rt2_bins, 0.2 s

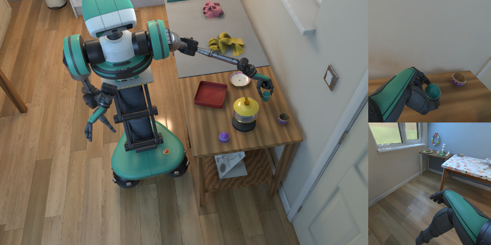R 384 -160 242, 54 10 -84, 18 -98 0, 96, tips 15 -12 123, 21 106 124, 4 106 125, -13 107 122, -28 104 102. L 217 762 80, 66 1 -75, 1 -100 0, 26, tips 19 -18 124, 15 -73 125, 6 -45 62, -10 -43 56, -22 -42 51. Base. Camera 1334 95 1448, -60 9 -79, 22 97 -6

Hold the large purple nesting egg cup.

0 128 128 128 128 128 128 0 128 128 128 128 128 128 128 128 128 128 128 128 128 128 128 163 139 136 127 128 137 227 128 129 129 128 126 129 128 128 128 128 128 128 128 128 128 128 128 128
